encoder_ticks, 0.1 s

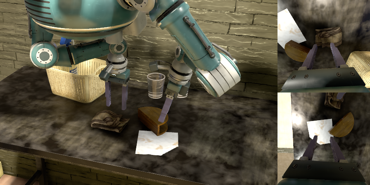R joints 16 42 -55 114 48 -76 120, 212 -106 113, -5 28 -96, 91 41 7, 44. L joints -14 0 -34 111 -13 -100 53, 179 79 91, 4 8 -100, -37 93 5, 47. Torso joints 682. Camera -572 -690 682, 67 59 -45, 67 -74 1
2233,2525,1423,3347,2599,1180,3411,44,1890,2043,1657,3316,1895,907,2651,47,682

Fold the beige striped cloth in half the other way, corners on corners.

2233,2524,1423,3347,2599,1180,3411,44,1896,2042,1665,3305,1902,914,2649,47,682
